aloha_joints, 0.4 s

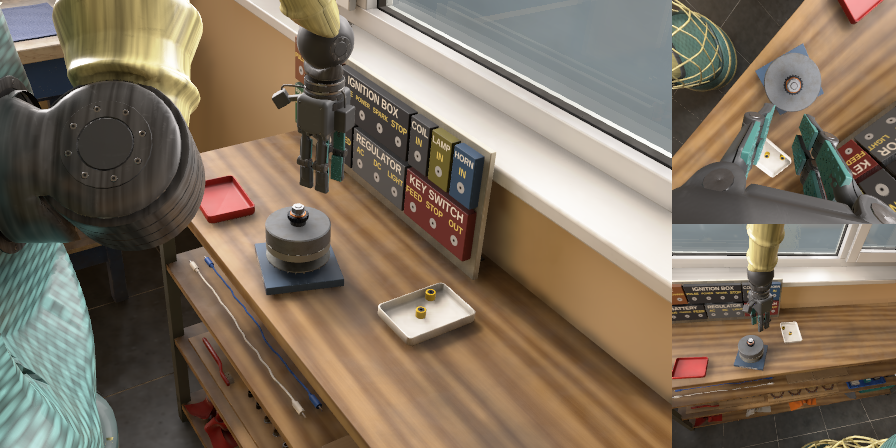R joints 133 -2 -23 117 45 -27 65, 623 -398 219, 0 1 -100, 85 -52 0, 36. Torso joints 770. Base. Camera -564 -397 898, 84 -2 -55, -1 -100 2
[2.325, -0.037, -0.405, 2.038, 0.785, -0.463, 1.131, 0.32, 0.770, 0.000, 0.000, 0.000]

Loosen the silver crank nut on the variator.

[2.222, -0.182, -0.456, 1.991, 1.037, -0.560, 1.684, 0.32, 0.770, 0.000, 0.000, 0.000]
